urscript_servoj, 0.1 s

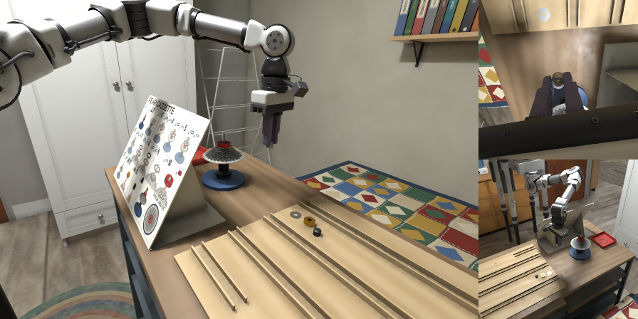R joints -33 112 101 94 68 79 -155, 762 -129 196, 0 0 -100, -99 -13 0, 16. Torso joints 687. Base. Camera 345 -548 377, 56 74 -38, 80 -60 3
servoj([-0.5708, 1.9599, 1.7553, 1.6430, 1.1862, 1.3703, -2.7001])
rq_move(219)
set_torso([0.687])
set_base([0.000, 0.000, 0.0000])

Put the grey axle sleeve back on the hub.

servoj([-0.7000, 1.9437, 1.6962, 1.6875, 1.2072, 1.4144, -2.6377])
rq_move(255)
